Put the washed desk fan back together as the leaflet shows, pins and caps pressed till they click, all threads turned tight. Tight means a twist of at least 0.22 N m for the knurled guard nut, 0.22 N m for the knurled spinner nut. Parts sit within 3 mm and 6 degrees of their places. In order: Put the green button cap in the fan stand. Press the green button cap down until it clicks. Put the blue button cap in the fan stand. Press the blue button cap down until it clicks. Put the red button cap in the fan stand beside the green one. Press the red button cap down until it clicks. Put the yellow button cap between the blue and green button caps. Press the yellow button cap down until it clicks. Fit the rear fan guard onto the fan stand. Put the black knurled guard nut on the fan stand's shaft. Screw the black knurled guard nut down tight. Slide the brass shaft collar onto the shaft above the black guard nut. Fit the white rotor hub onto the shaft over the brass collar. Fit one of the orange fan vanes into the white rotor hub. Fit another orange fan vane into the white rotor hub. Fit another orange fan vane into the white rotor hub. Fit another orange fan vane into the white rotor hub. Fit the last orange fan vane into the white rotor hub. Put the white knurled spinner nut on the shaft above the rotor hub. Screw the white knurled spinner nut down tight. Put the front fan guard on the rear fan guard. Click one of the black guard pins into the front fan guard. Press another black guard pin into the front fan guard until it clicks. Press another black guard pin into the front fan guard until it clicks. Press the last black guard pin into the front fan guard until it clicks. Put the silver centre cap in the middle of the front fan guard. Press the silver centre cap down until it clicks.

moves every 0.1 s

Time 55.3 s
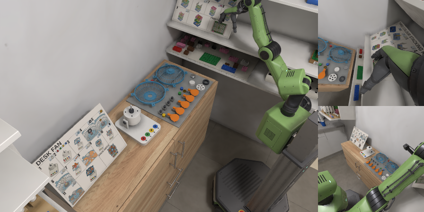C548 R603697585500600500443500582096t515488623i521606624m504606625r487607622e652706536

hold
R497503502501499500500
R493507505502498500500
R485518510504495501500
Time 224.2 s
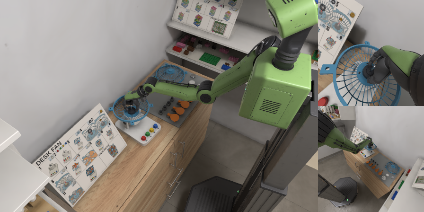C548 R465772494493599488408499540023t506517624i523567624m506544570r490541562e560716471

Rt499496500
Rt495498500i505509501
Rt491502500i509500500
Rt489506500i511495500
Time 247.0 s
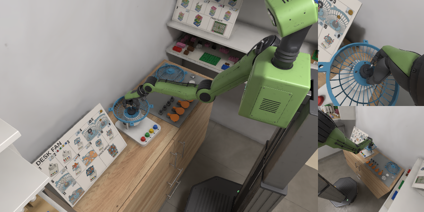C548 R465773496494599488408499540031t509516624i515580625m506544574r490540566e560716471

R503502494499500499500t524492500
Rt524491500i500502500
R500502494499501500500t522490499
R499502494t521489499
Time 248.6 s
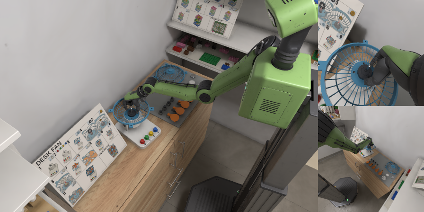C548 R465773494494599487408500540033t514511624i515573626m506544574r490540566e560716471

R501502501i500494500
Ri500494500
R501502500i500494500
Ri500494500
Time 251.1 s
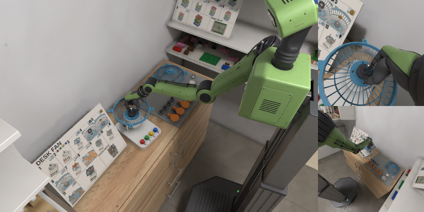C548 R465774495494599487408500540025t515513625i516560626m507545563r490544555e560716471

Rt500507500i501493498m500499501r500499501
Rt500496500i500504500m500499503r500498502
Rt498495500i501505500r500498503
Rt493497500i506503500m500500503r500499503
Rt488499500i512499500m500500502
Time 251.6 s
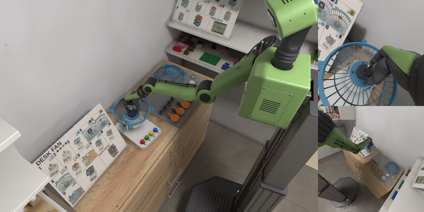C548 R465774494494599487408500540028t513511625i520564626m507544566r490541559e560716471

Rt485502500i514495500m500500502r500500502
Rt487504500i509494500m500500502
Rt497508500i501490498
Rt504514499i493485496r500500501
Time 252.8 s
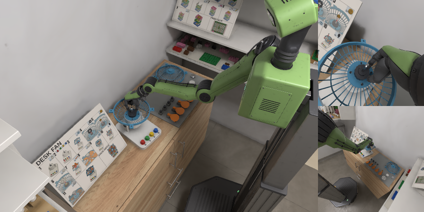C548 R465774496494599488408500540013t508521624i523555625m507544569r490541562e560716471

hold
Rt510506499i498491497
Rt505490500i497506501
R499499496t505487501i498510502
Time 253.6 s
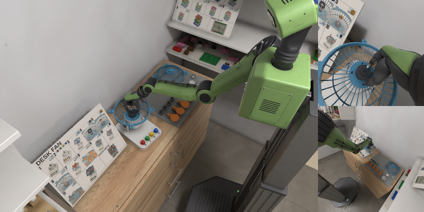C548 R465774494494599487408500540030t510509625i521563626m507544570r490541562e560716471

Rt488505500i512495500
Rt494508500i504493499
Rt502512500i497488497
Rt508516499i492484495
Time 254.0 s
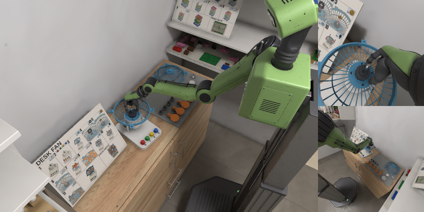C548 R465774495494599487408500540018t501518625i532558626m507544570r490541562e560716471

Rt511512500i491484495
Rt509507500
Rt508505500i491486495
Rt509505499i492487494
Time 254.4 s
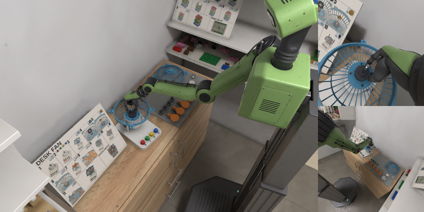C548 R465774495494599488408500540013t505522625i529557626m507544570r490541562e560716471

Rt510505499i492487494
Rt509505499i494489495
Rt510506499i495491496
Ri496492497
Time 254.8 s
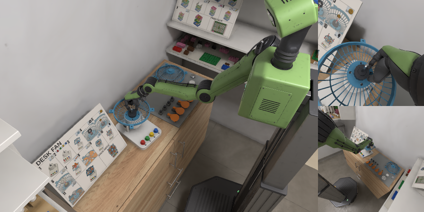C548 R465774496494599488408500540011t509523624i520553624m507544570r490541562e560716471

Rt510505499
Rt506489501i497507502
Rt505486501i498511502
Rt504485501i498512502
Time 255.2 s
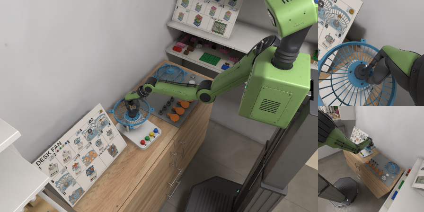C548 R465774495494599488408500540024t511513624i517560626m507544570r490541562e560716471

Rt502492500i502507500
Rt495498500i507502500
Rt489502500i512498500
Rt487505500i513495500
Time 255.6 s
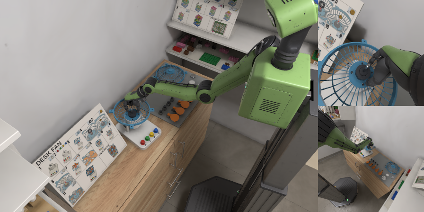C548 R465774494494599487408500540029t505510624i526562626m507544570r490541562e560716471

Rt492507500i508494500
Rt499510500i500490498
Rt506514500i493485496
Rt509516500i491483495
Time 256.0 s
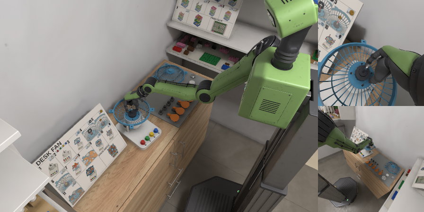C548 R465774495494599487408500540014t503521625i531557626m507544570r490541562e560716471

Rt510509500
Ri492486495
Rt508505499i491487494
Rt508506499
Rt509506499i492487494
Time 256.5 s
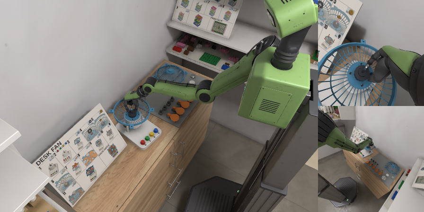C548 R465774495494599488409499540013t506522624i527555626m507544570r490541562e560716471

Rt508505499i495490495
Rt508505500
Rt508505499i497491496
hold
Rt501489500i500506501
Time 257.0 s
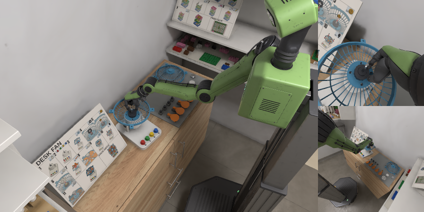C548 R465774496494599488408500540011t508523623i521554624m507544570r490541562e560716471

Rt499486501i501509502
Ri502509501
Rt496495500i504504500
Rt494501500i507499500
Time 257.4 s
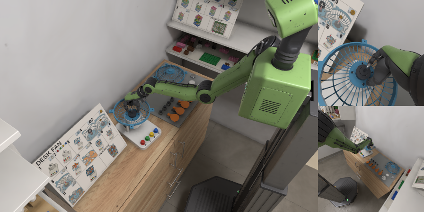C548 R465774494494599487408500540028t505510624i525562625m507544570r490541562e560716471

Rt492503500i508497500
Rt494505500i506496500
Rt498507500i500493499
Rt504512500i494488497
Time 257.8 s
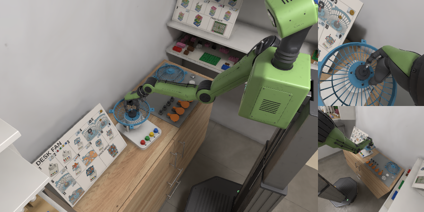C548 R465774495494599487408500540023t500514624i532560626m507544570r490541562e560716471

Rt508516499i491483495
Rt511511500i491484495
hold
hold
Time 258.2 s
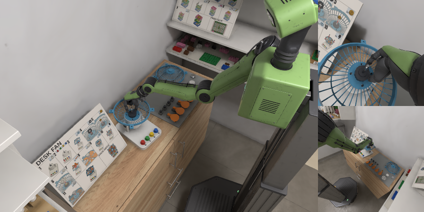C548 R465774495494599488409499540013t505522625i529556626m507544570r490541562e560716471

Ri493487495
Rt507505500
hold
Ri495489495
Rt507505499
hold
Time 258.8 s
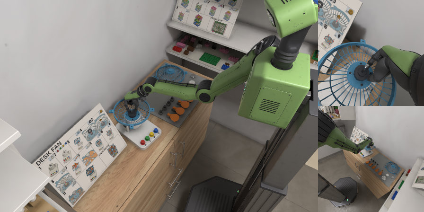C548 R465774496494599488409500540011t507523624i525554625m507544570r490541562e560716471

Rt498492500i501503501
Rt496489500i503506500
Rt495489500i503507500
Rt496494500i503504500
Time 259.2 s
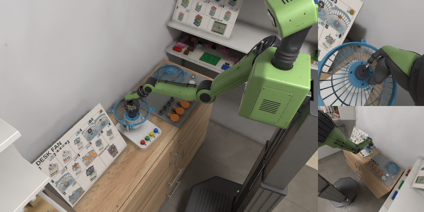C548 R465774495494599487408500540023t504514624i527560625m507544570r490541562e560716471

Rt496498500i503500500
Rt496501500i504498500
Rt495502500i503497500
Rt498504500i500495500
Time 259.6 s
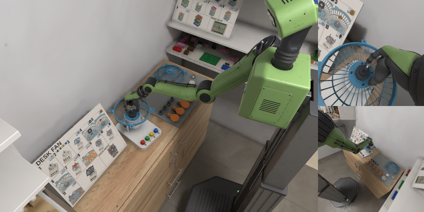C548 R465774495494599487408500540024t499513625i533560626m507544570r490541562e560716471

Rt503510500i496490498
Rt507515500i491484496
Rt509515499i490483494
Rt509508500i491485495
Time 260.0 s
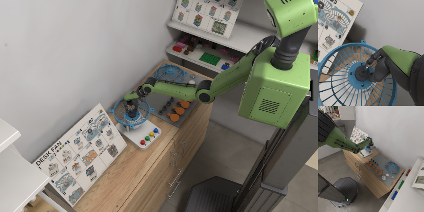C548 R464774495494599487408500540012t503523625i530557626m507544570r490541562e560716471

Rt508505500
hold
hold
hold
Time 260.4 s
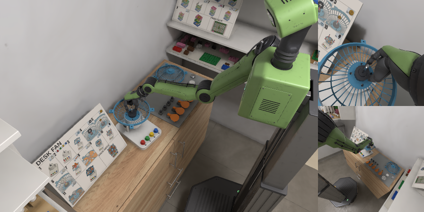C548 R465774495494599487408499540013t505523625i529557626m507544570r490541562e560716471

Rt507505500
hold
Ri494488495
hold
Rt501503499i496491496
Rt496495500i501500499
Rt493490500i503505500
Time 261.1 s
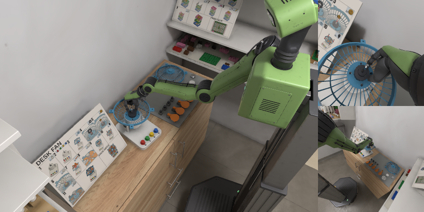C548 R465774495494599488409500540013t506522624i528556626m507544570r490541562e560716471

Rt496489500i501505500
Rt502490500i496505500
Rt509493500i491504500
Rt512495500i489503500
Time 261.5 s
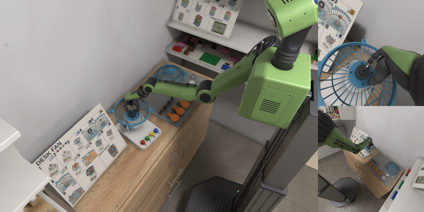C548 R465774495495599487408500540027t505511625i525562626m507544570r490541562e560716471

Rt499501500i501500500
Rt500506500i501506500m500500502r500499502
Rt504509500i497511500m499499504r500499504
Rt508509500r500499504
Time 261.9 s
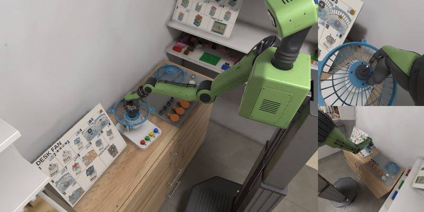C548 R465774494494599487408500540028t508512625i523566626m507544571r490541563e560716471

R503500493500498500500t508508499
R509500479500495500500t508508499i497503500
R513500479t508507499i497502500
R514501494499501500500i498501500
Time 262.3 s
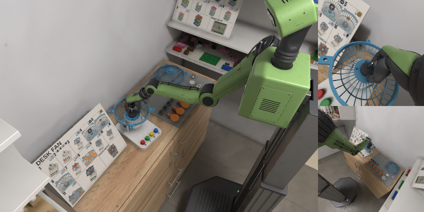C548 R468774490495599488407499536022t511524623i515579626m506543574r490540566e564720467

R517502504499504500500t509498500
R522502505t504497501i500498499
R513502507500503499500t499502500i501491499m500500499r500500499
R493501512500503499500t497509499i502483498m501500497r500500497
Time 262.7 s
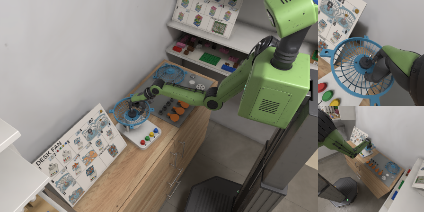C548 R474774492494599487408500540024t519525623i514583625m506543574r490540566e569723467

R474501514t497511498i502483498
R464502512t498491501i500498500m500500502r500500501
R473500504500499500500t499487502
R493499493500498501500t503491501i499508502m500500502
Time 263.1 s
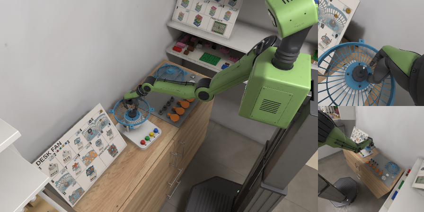C548 R463774497495599487409500541023t510518624i516569624m506543574r490540565e558714473

R504501483500497501500t507498501i499508502m500501501
R504502476499496500500t509498501i499507501
R504502477499496500500t511500501
R509501481499497500500t513503501i500500499
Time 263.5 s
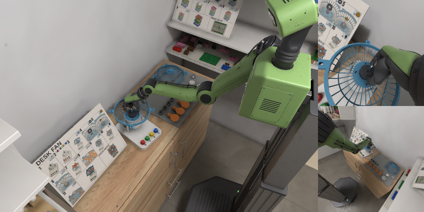C548 R465774491495599487407500537031t505514624i515577626m506544575r490540566e561717469

R515501490499500500500t514503501i500498500
R517502501499503500500t515500501
R519503507499505499500t516495501i500497500
R524504507499505499500t515493501i501493499
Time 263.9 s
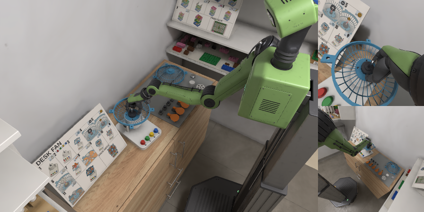C548 R469773490494599488407499537025t515522624i514582626m506544575r490540566e566721467

R514503509t502497500i501489499
R495502513500503499500t494500500i501485499
R476501515t493499501i501487499
R466501513t493500500i501492499
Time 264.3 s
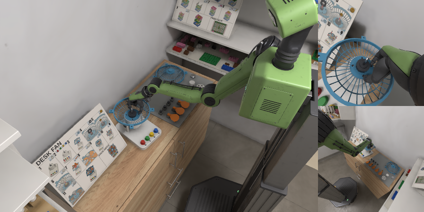C548 R471774494494599487409500542025t519518624i515573625m506544575r490540566e564719470

R474500504500499500500i500500501
R494500492500498501500i499506501
R504501483500497501500t504508500i499510502
R503501478500495500500t506508500i499508501
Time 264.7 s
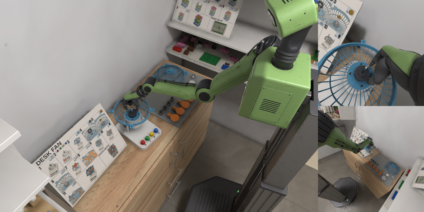C548 R464774495494599488408500540027t508515624i515571625m506544575r490540566e559716471

R504501477499496500500t509505501i499505501
R510501480499497500500t511504501i500501500
R515501488499500500500t516504502i500499500
R516501501499503500500t515503501i500498499
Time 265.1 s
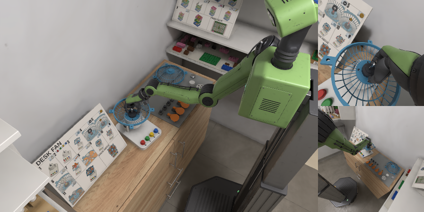C548 R467774489495599488406499535023t504522623i515577626m506544575r490540566e563719467

R519502508499505500500t515498501
R524503508499505499500t516495501i500493499
R515503508499504499500t511491501i501492499
R494502512500503499500t502493501i502489499
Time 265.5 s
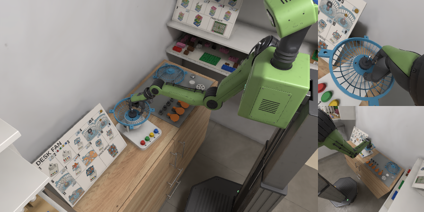C548 R474774492494599487409500540024t524523624i514580625m506544575r490540566e569723467

R475501515t494495501i501491500
R465501514t491498500
R474501505500499500500t494504500i499501501
R492501495500498501500t495517500i499505501
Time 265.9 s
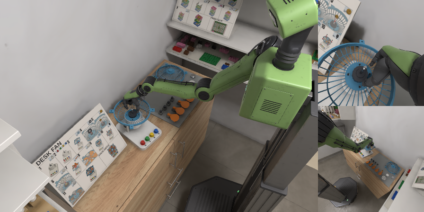C548 R464774496495599487409501541036t514506624i516569625m506544575r490540566e557713473

R503502485500497501500t500517499i499507500
R503503478500495501500t503517499i500507500
R502502479500496500500t507514499i500504500
R504502485t510512499i500501500
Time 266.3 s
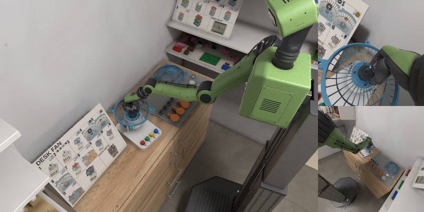C548 R465774491495599488407500536026t501519622i515576625m506544575r490540566e560716469

R505502490499500500500t515509500i500499500
R503502491t517507501
Rt519504502
R499500494t520502502i500499500
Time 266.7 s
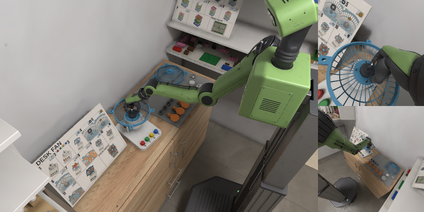C548 R467774490495599488406500535020t502525622i515576625m506544575r490540566e562718468

Rt522501502
R499501495t522500501
R500501495t526496501i500502500
R501501494t526490500i500507500
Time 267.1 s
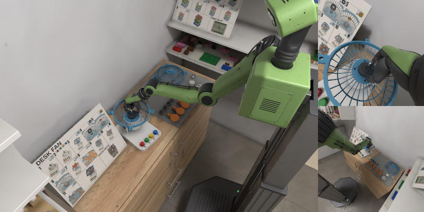C548 R467774490496599487406500535023t510522624i515575625m506544575r490540566e562718468

R502500495500500500500t521491499i500507500
R500501495t517490499
R498502496t513490499
R499502496t510490500
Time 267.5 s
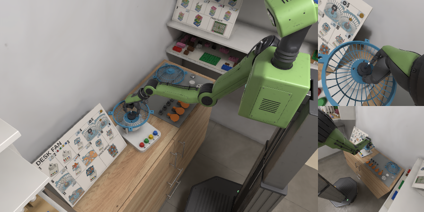C548 R466774490495599488406500534033t522515624i515582625m506544575r490540566e562718468

Rt509491500
Rt507491500
Rt506490500
R502502497t504490500
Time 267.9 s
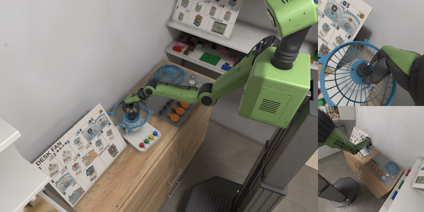C548 R466774489495599488406500534035t523513624i515582625m506544575r490540566e561718468

Rt502490500
Rt495497500i500495500
Rt493499500
Ri500495500
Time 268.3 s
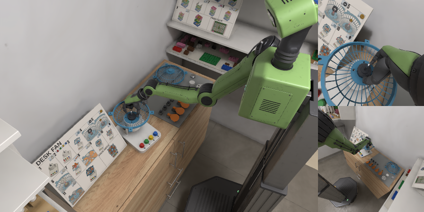C548 R466773489495599487406500535034t519513624i515579625m506544575r490540566e561718467

Ri500495500
Ri500495500
R502503501500500500500i500495500
Ri500496500
